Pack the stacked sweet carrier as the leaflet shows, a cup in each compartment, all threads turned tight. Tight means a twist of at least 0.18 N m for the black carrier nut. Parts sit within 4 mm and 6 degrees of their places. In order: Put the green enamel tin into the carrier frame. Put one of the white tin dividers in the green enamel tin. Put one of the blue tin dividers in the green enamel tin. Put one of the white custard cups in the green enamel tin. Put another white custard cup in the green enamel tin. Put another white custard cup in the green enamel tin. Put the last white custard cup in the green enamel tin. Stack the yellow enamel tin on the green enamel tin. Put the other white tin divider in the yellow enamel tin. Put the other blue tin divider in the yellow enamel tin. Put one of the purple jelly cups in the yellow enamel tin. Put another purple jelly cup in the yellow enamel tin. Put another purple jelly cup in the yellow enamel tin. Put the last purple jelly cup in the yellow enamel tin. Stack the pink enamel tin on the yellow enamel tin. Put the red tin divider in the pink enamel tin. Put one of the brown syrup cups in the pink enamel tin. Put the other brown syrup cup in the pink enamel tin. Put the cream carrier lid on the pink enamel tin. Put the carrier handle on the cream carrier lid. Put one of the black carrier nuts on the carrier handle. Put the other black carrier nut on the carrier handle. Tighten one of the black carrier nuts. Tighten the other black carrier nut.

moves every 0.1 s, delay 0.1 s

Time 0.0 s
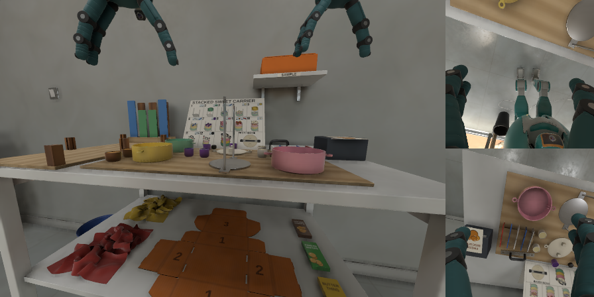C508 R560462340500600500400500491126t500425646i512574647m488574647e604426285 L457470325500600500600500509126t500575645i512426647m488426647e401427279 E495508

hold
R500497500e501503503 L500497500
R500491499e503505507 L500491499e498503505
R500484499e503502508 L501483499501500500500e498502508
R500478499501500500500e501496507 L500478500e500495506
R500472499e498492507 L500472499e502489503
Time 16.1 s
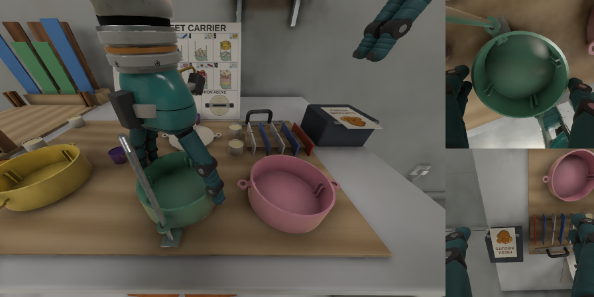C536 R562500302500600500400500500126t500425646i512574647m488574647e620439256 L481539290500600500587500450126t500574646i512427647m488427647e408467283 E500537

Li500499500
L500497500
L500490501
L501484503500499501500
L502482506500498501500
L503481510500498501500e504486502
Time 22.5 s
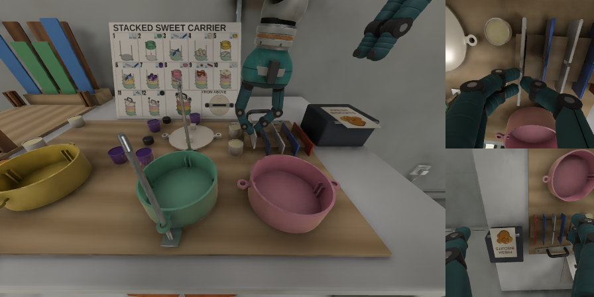C536 R562500302500600500400500500126t500425646i512574647m488574647e620438256 L516535324492600500600508500000t500509645i512493646m488492646e457467287 E500537

L475463473499501500500
L472462468
L470462466
L470462465499501500500
L469463466
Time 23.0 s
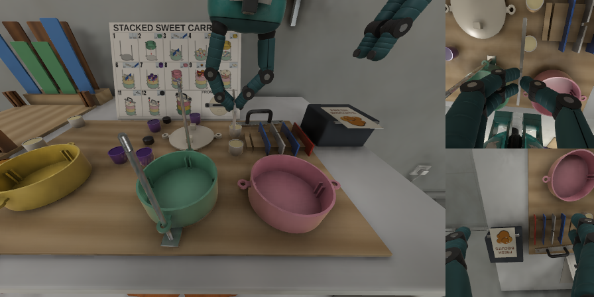C536 R562500302500600500400500500126t500425646i512574647m488574647e620438256 L502515308493600501600507499000t500508645i512493646m488492646e437454289 E500537

L470464466
L471466467499501500500e468476488
L473475470
L477487474
L482506479
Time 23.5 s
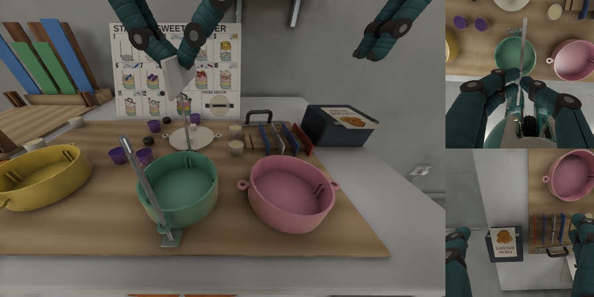C536 R562500302500600500400500500126t500425646i512574647m488574647e620439256 L486499291493600501600507497000t500508645i512493646m488492646e418442283 E500537

L488520486
L493537492
L497548497
L500549499
L501543500500501500500
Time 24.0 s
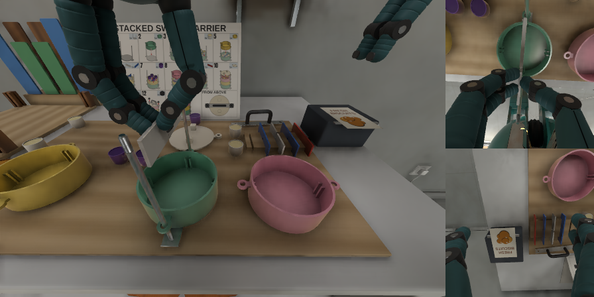C536 R562500302500600500400500500126t500425646i512574647m488574647e620439256 L482518285493600500600507497000t500508645i512493646m488492646e412452284 E500537

L500532500
L500521499
L500510500
hold
L500500500
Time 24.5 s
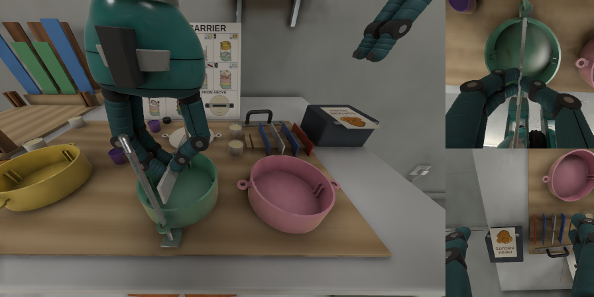C536 R562500302500600500400500500126t500425646i512574647m488574647e620439256 L482529285493600500600507496000t500508645i512493646m488492646e412459284 E500537

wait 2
L499502500501498500500
L499504500501497500500
L499505500
L500505500
L500505500
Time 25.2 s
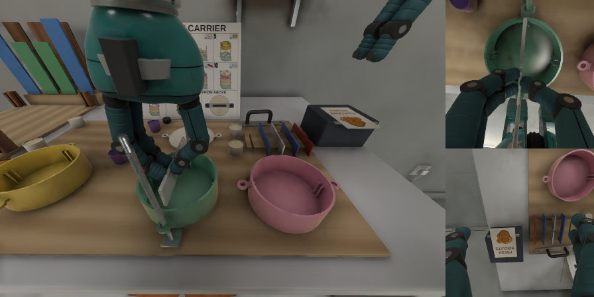C536 R562500302500600500400500500126t500425646i512574647m488574647e620439256 L481530285493600501600507499000t500508645i512493646m488492646e412459284 E500537

L500505500
L500505500
L500505500m500510496
L500505500e501500501
L500506500e501500501
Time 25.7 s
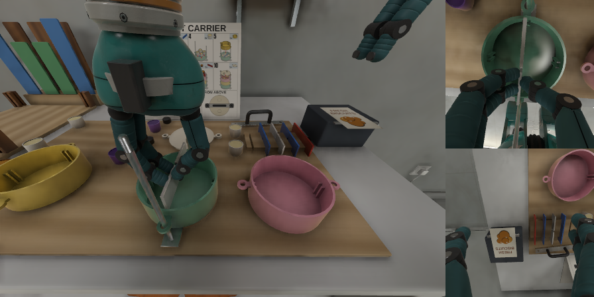C536 R562500302500600500400500500126t500425646i512574647m488574647e620439256 L481533285493600501600507499000t500508645i512493646m488492646e412461284 E500537

L500505500
L500505500
L500505499
L500505499
L500505500
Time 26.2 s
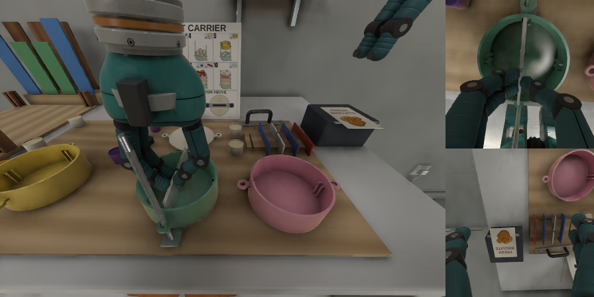C536 R562500302500600500400500500126t500425646i512574647m488574647e620438256 L481536285493600501600507499000t500509645i512493646m488492646e413462285 E500537

L500506500
L500505500
L500505500
L500505500
L500505500
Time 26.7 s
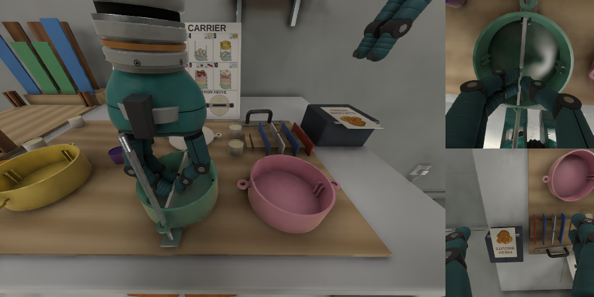C536 R562500302500600500400500500126t500425646i512574647m488574647e620438256 L481538285493600501600507499000t500509645i512493646m488492646e413464285 E500537

L500505500
L500505500
hold
L500500500
hold
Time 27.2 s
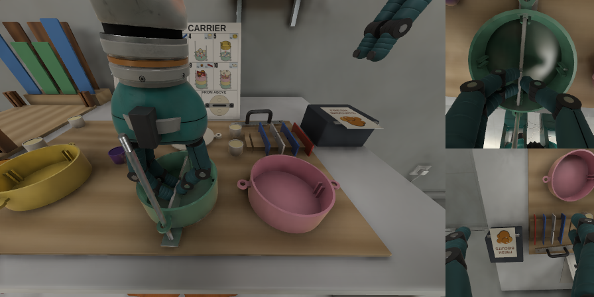C536 R562500302500600500400500500126t500425646i512574647m488574647e620438256 L481540285493600501600507499000t500508645i512493646m488492646e413465285 E500537

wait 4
Lt500489495
Lt500495498i500504498m500504498
Lt500501500i500499500m500499500
Lt500502500i500498500m500498500
Lt500503500i500497500m500497500
Lt500504500i500497500m500497500
Lt500503500i500497500m500497500
Li500497500
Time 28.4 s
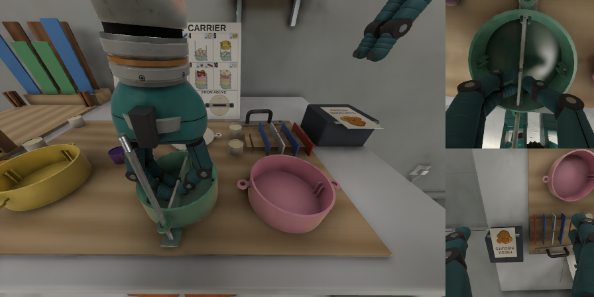C536 R562500302500600500400500500126t500425646i512574647m488574647e620438256 L481540285493600501600507499005t500512645i512490646m488489646e413465285 E500537

Lt500501500
L500495500m500499500
L500487500t500501500
L505480502
L512477504
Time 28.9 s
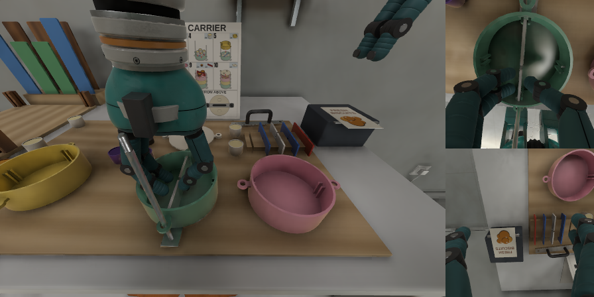C536 R562500302500600500400500500126t500425646i512574647m488574647e620438256 L482537285493600501600507499010t500514645i512487647m488487646e413464285 E500537

L523481508
L535488513
L543495520
L547498526
L547499532500499500500
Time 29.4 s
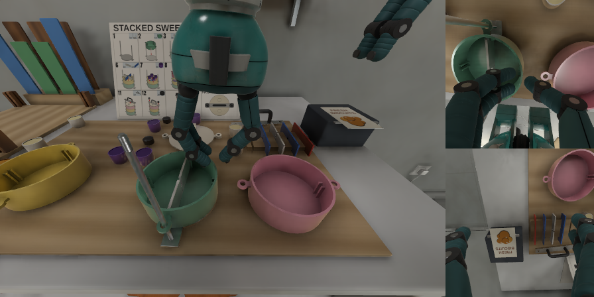C536 R562500302500600500400500500126t500425646i512574647m488574647e620438256 L499529293492600500600508499010t500515645i512487647m488487646e427460288 E500537

L544499538
L539499542
L534499546
L527501545
L520503541
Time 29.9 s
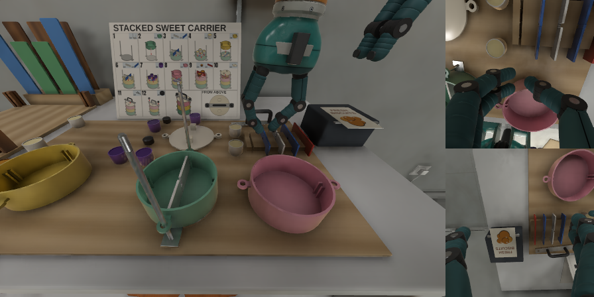C536 R562500302500600500400500500126t500425646i512574647m488574647e620438256 L520529315492600499600508500010t500515645i512487647m488487646e454462288 E500537

L513507532
L507509521
L503508512501500500500
hold
hold
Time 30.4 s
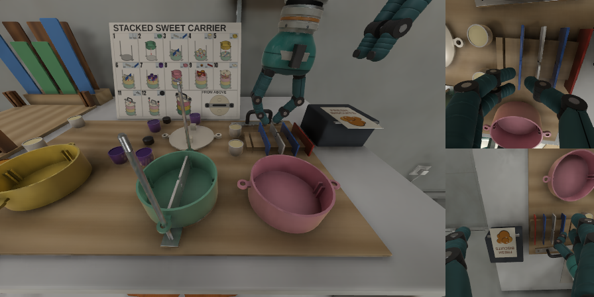C536 R562500302500600500400500500126t500425646i512574647m488574647e620438256 L526532327493600499600507500010t500515645i512487647m488487646e470466283 E500537

hold
hold
L499507497
L498514493
L498519492
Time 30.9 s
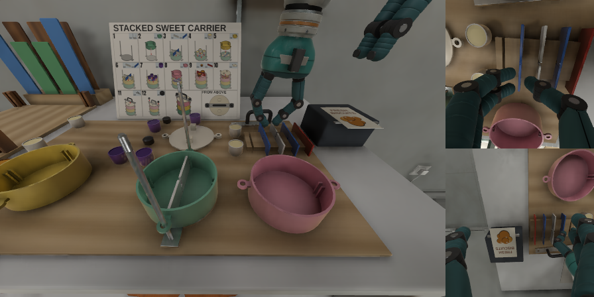C536 R562500302500600500400500500126t500425646i512574647m488574647e620438256 L526534326493600500600507500010t500515645i512487647m488487646e470466284 E500537

L499519494
L500517497
L500514499
L500508500
hold
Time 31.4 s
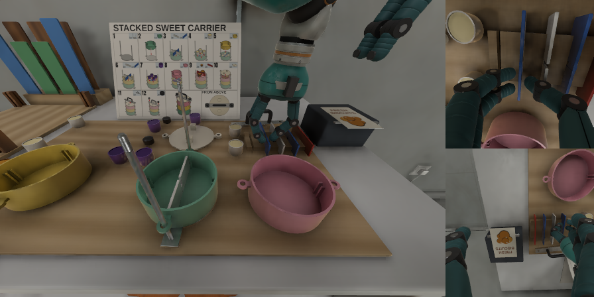C536 R562500302500600500400500500126t500425646i512574647m488574647e620438256 L525543324493600500600507500010t500515645i512487647m488487646e468471284 E500537

L500500500
hold
Lt500496500i500504500m500504500
Li500505500m500505500
Lt500496500
Lt500496500i500505500m500505500
Lt500496500i500505500m500505500
Lt500498499i500502499m500501499
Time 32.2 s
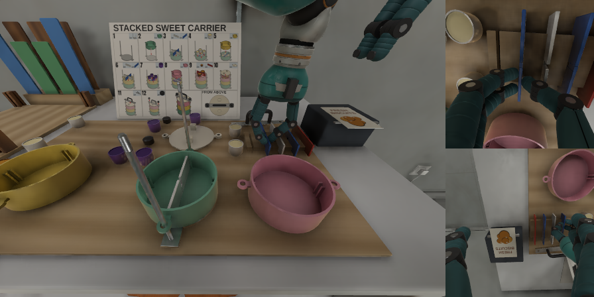C536 R562500302500600500400500500126t500425646i512574647m488574647e620438256 L525543324493600500600507500001t500510646i512491647m488492647e468472284 E500537

Lt500494496i500505497m500505497
Lt500489494i500508495m500508495
L500499500t500488494i500509496m500509496
L500493499500499500500
L500485497500497500500
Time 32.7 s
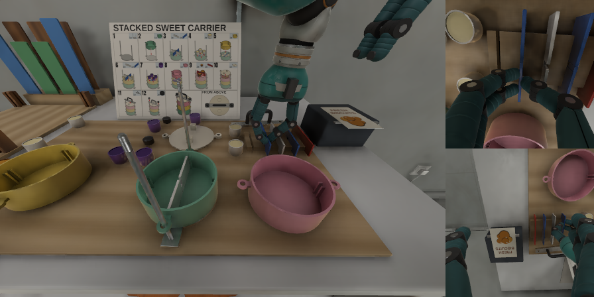C536 R562500302500600500400500500126t500425646i512574647m488574647e620438256 L525543324493600500600507500000t500509645i512493646m488493646e468472284 E500537

L500476491500495500500
L500471485500491500500
L497470475500483500500
L495473465500476500500
L490482461499471500500
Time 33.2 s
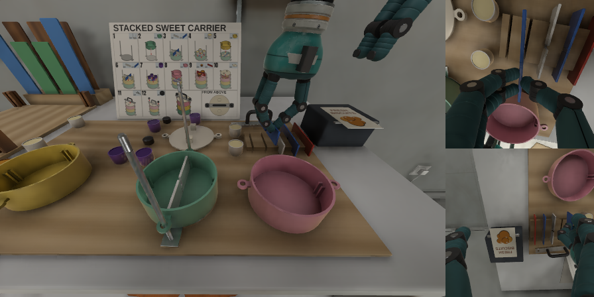C536 R562500302500600500400500500126t500425646i512574647m488574647e620438256 L525530317493600499598507516000t500509644i512493646m488493646e462464286 E500537

L487491461499468500500
L481497465499466500500
L476498469499466500500
L471499474499466500500
L467499479499466500500
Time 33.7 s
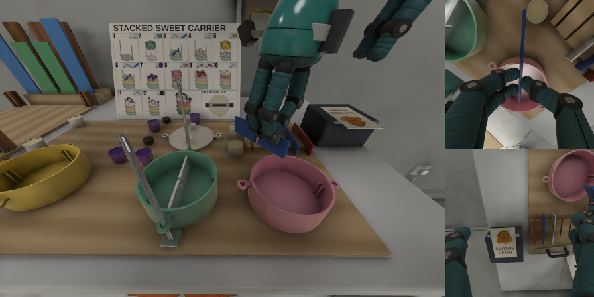C536 R562500302500600500400500500126t500425646i512574647m488574647e620438256 L516525297495600496573507568000t500509644i512493646m488493646e446460289 E500537

L462499485499466500500
L460500490499468500500
L461502495499472500500
L465505498499476501500
L474508500500483501500
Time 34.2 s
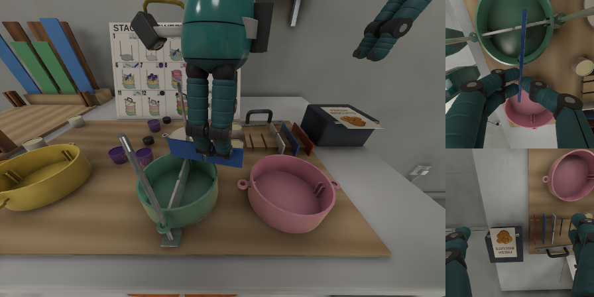C536 R562500302500600500400500500126t500425646i512574647m488574647e620438256 L494525289499600493517507598000t500509644i512493646m488493646e419459286 E500537

L483510501500489501500
L492507501
hold
L500500500500500500500
hold
hold
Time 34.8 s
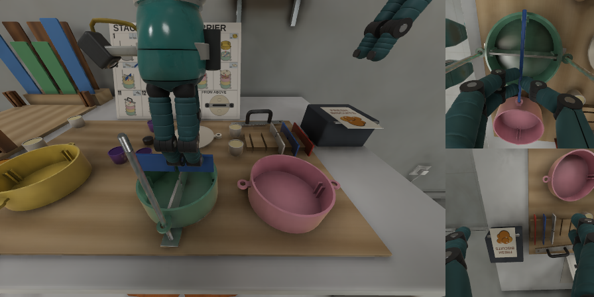C536 R562500302500600500400500500126t500425646i512574647m488574647e620438256 L487528289499600492503508600000t500509644i512493646m488493646e415460285 E500537

L500502500
L500504500500500501500
L500506500
L501505500
L500505499
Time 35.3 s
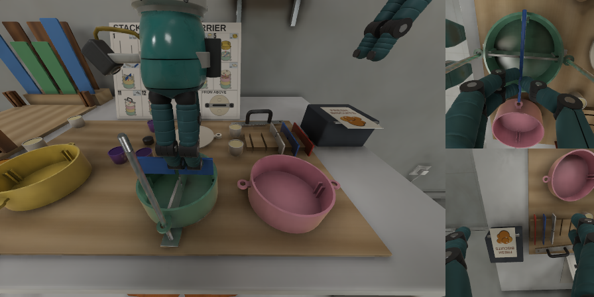C536 R562500302500600500400500500126t500425646i512574647m488574647e620438256 L487530290498600492503508600000t500509644i512493646m488493646e415461285 E500537

L500505499
L500505500
L500505500
L500506500
L500506500
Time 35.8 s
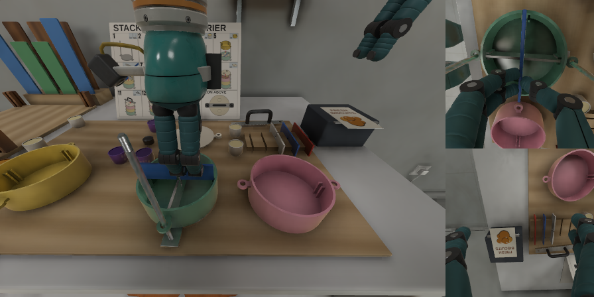C536 R562500302500600500400500500126t500425646i512574647m488574647e620438256 L487533289498600492503508600000t500509644i512493646m488493646e415463285 E500537

L500505500
L500505500
L500505500
L500505500e501499500
L500505500
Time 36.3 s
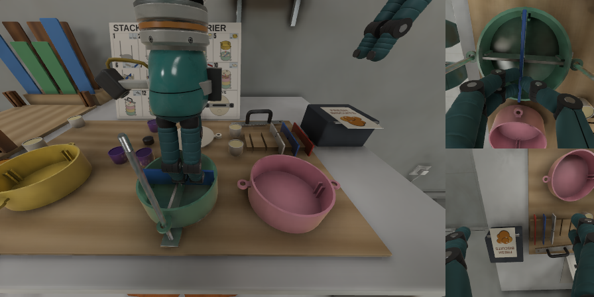C536 R562500302500600500400500500126t500425646i512574647m488574647e620438256 L488536289498600492503508600000t500509644i512493646m488493646e416464285 E500537

L500505500
L500506500
L500505500
L500505500
L500505500
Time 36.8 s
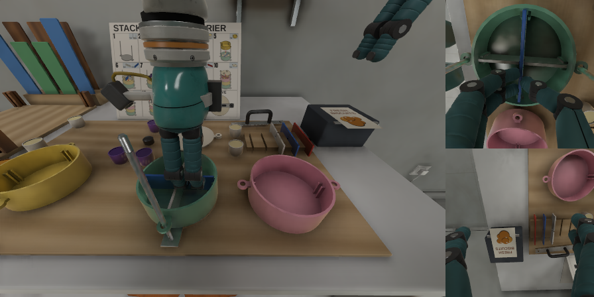C536 R562500302500600500400500500126t500425646i512574647m488574647e620439256 L488539289498600492503508600000t500509644i512493646m488493646e416466285 E500537

L500505500
L500504500
L500503500
hold
hold
L500500500
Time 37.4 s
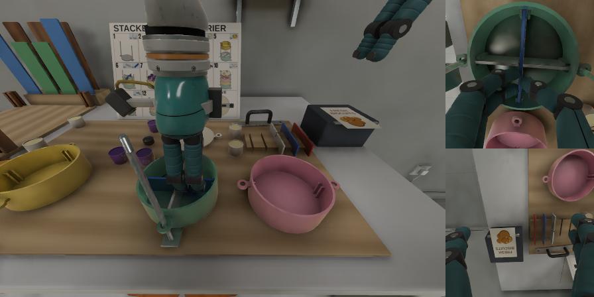C536 R562500302500600500400500500126t500425646i512574647m488574647e620439256 L488541290499600493503507600000t500509644i512493646m488493646e416467285 E500537

hold
hold
hold
L500500500
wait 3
Lt500493497i500506497m500506498
Lt500498499i500502499m500502499
Lt500501500i500499500m500499500
Lt500502500i500498500m500498500
Lt500503500i500497500m500497500
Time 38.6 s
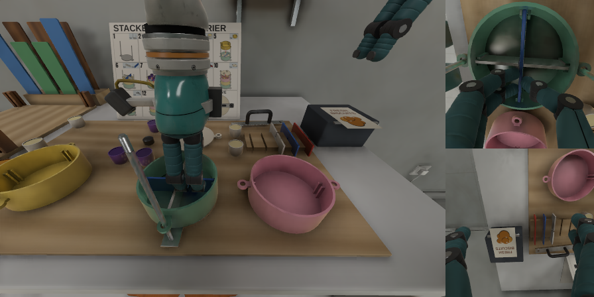C536 R562500302500600500400500500126t500425646i512574647m488574647e620439256 L488540289498600492503508600003t500511645i512491646m488491646e416466285 E500537

hold
hold
Li500497500m500498500
L500499500t500501500m500498500
L500495500m500498500
L501490501500501500500t500501501
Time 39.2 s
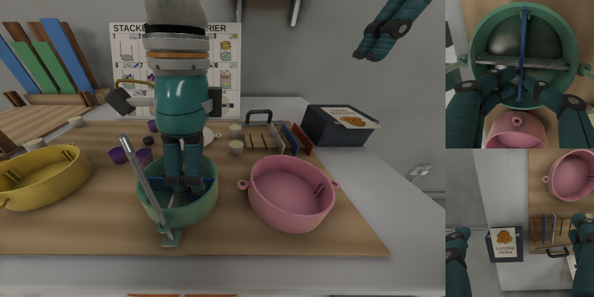C536 R562500302500600500400500500126t500425646i512574647m488574647e620439256 L488540289498600492503508600008t500513645i512488646m488488646e416466285 E500537

L503488504500503500500t500501501
L504487507500505500500
L505485509501506500500
L505485508501506500500
L504491505
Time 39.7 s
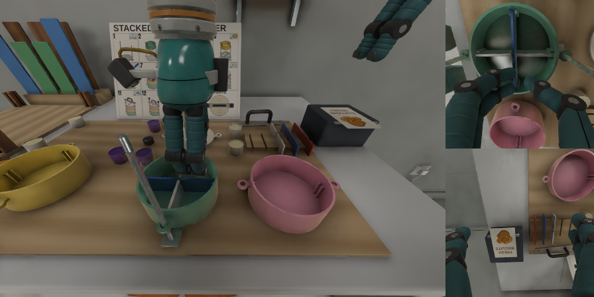C536 R562500302500600500400500500126t500425646i512574647m488574647e620439256 L489533293498600493511507599010t500514646i512487646m488487646e418463286 E500537

hold
hold
L500499501500501500500t500501500i500499501m500499501
L504496507500505500500t500509500i500490501m500490501
L508494514501509499500t500514500i500486500m500486500
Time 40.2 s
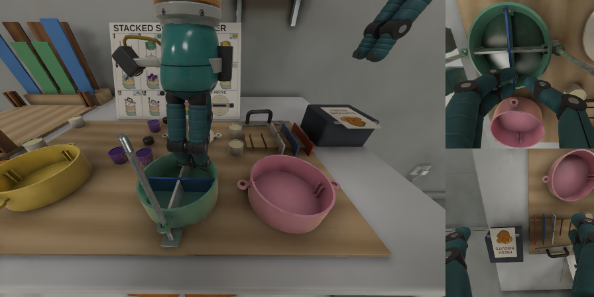C536 R562500302500600500400500500126t500425646i512574647m488574647e620439256 L491531295498600494516507598013t500516646i512485647m488485647e420461287 E500537

L513493521502515499500t500512500
L518494528502520499500
L522497534502524499500
L523501537502526499500
L520505534503524498500
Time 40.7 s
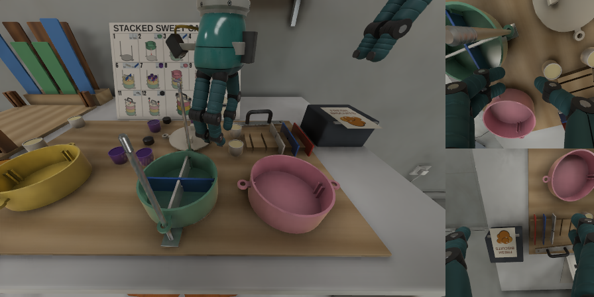C536 R562500302500600500400500500126t500425646i512574647m488574647e620439256 L499529308498600497548504588037t500528646i512473646m488473646e428461288 E500537

L517508527502520498500
L512510518502514499500
L507510512501509499500
L503507506
L501502502501501500500
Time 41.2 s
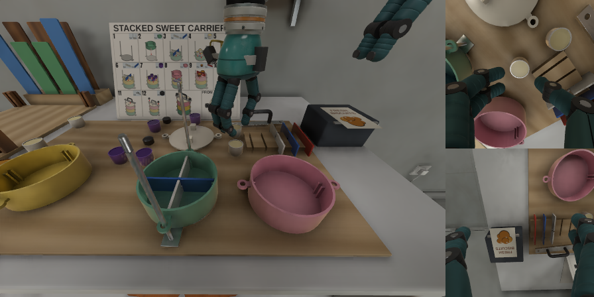C536 R562500302500600500400500500126t500425646i512574647m488574647e620439256 L506533320500600499570501571038t500528646i512473646m488473646e439464289 E500537

L500500500
hold
L499501499
L499507499
L499515500
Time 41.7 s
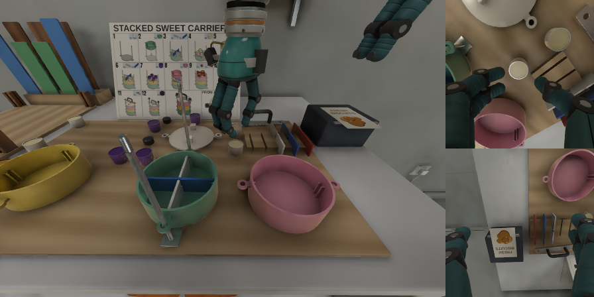C536 R562500302500600500400500500126t500425646i512574647m488574647e620439256 L506533320500600500571500571038t500528646i512473646m488473646e440465289 E500537

L499520500499500499500
L499520500
L500517500
L500513499
L500507500
